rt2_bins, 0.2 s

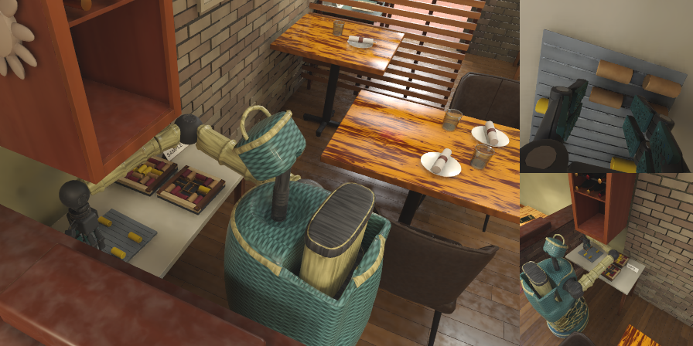R 623 260 71, 0 0 -100, 100 7 0, 59. Base. Camera -338 755 1202, 40 -66 -64, -83 -55 5

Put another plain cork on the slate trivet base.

0 128 128 126 128 128 128 120 128 128 128
